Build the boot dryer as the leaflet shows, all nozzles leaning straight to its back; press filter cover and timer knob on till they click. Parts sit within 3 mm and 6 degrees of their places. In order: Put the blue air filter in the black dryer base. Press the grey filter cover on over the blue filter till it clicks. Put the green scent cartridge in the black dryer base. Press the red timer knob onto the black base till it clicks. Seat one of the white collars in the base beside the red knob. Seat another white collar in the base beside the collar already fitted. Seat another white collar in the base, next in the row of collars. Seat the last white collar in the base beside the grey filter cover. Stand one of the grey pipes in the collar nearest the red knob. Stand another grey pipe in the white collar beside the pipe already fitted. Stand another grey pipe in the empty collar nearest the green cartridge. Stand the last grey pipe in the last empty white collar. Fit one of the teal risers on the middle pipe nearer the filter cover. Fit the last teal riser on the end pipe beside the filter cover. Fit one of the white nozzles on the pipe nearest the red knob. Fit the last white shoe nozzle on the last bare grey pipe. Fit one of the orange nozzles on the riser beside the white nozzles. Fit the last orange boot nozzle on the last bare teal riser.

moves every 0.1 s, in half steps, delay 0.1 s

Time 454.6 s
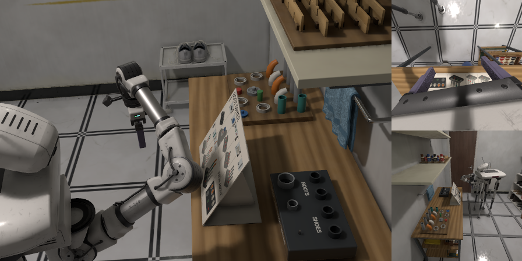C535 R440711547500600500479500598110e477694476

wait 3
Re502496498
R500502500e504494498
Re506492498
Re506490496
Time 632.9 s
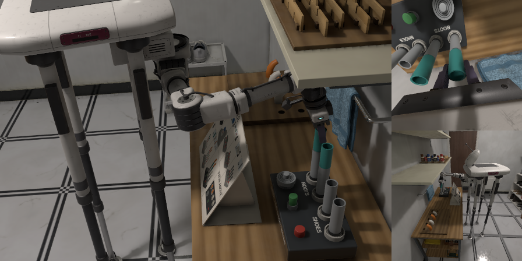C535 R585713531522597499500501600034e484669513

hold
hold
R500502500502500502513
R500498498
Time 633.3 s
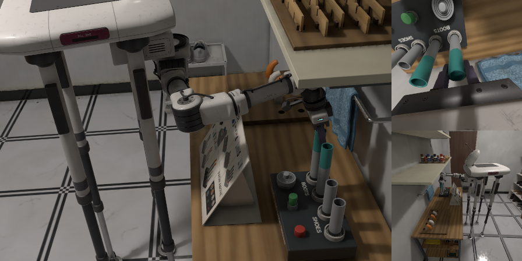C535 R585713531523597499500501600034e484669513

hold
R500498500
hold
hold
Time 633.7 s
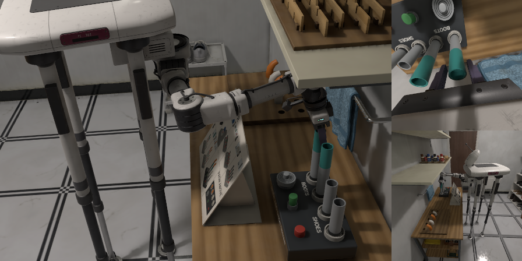C535 R585713530522598500500500600047e485669513

hold
hold
R500478500
R500456500
R500438502
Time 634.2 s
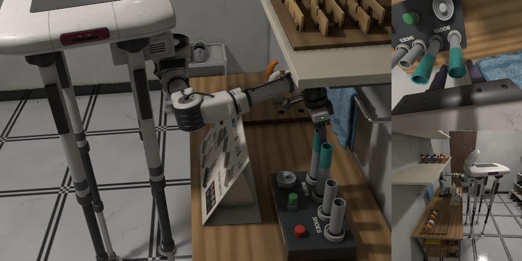C535 R585710531522598500500500600047e485669513

R500436508e507466506
R498448526e507468506
R497468549e507474506
R495494577e515484507
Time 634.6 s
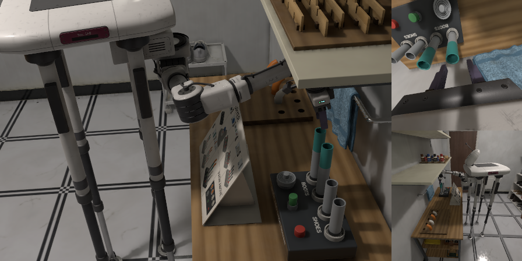C535 R585698534522598500500500600047e486662514

R495510597e519492506
R492522607e523500505
R492528609500500498506e529502507
R494532607e537500510
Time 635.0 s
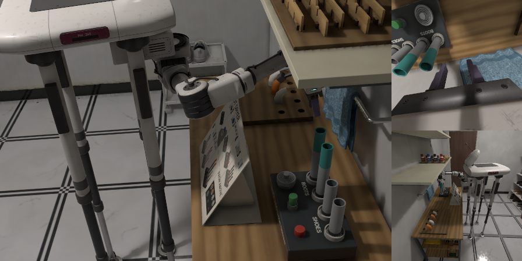C535 R584702557523597499500501600047e492660516

R494532607e544498514
R494532607e551500518
R492534607e555500521
R492532607e563498529
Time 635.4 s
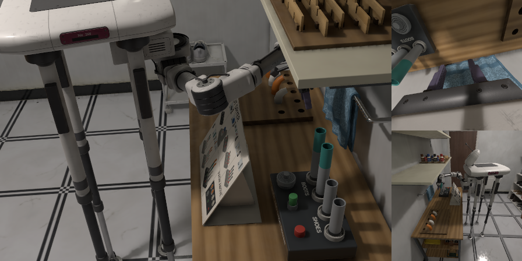C535 R583708577523597499500501600053e499660518

R492532607e565498531
R493532605e569498538
R493532605e570498542
R495532605e575504550
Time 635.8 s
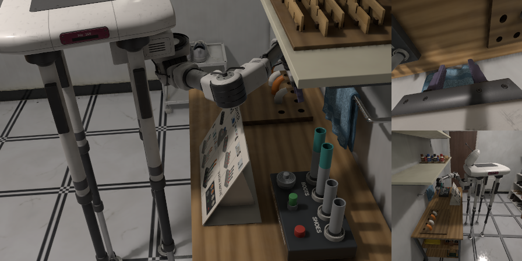C535 R581715602523597499500501600053e517659527

R494532607500498498500e576504556
R494532607e576504564
R492532607e573508568
R493532605e571510575
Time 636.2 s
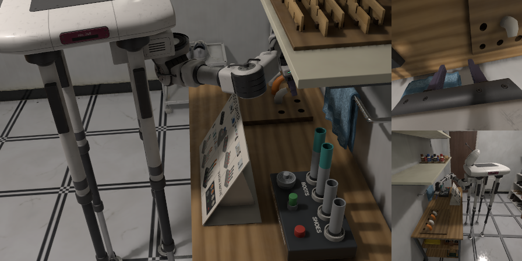C535 R580722624524597499499501600053e533660541

R493532605e567510583
R493532605e563512586
R492532607e559516593
R495534605e553518594
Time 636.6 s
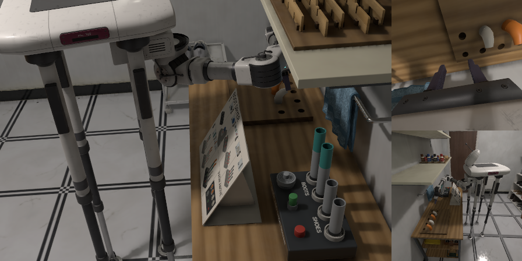C535 R579728644524597499499501600053e543662554

R493538603e546522594
R494542591e536526584
R494544574e527526572
R498540547
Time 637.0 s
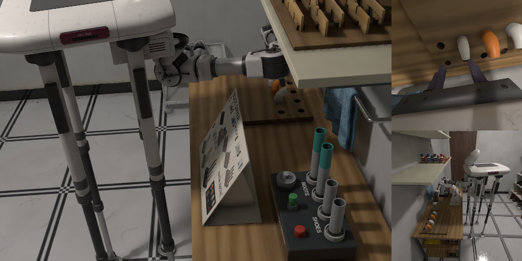C535 R577737664524597499499501600053e553666574

R499532522
R501520506
hold
hold
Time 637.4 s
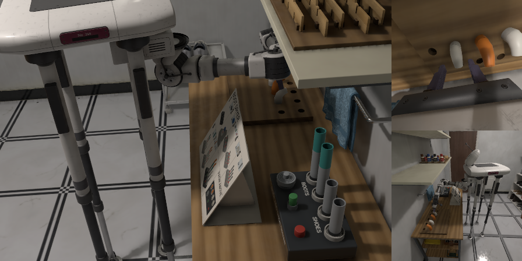C535 R577742669524597500499501600053e555670580

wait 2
R500522500
R500546500
R500568500e503532505
R500574500
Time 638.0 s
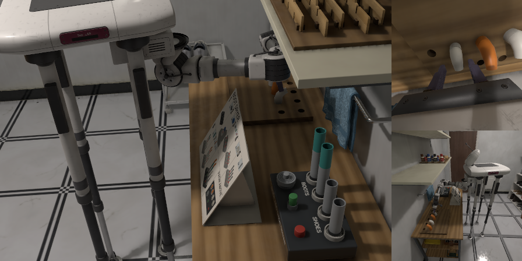C535 R577748669524597500499501600053e556675581

R498562500
R498542502500500500471
R500522500
R500510500
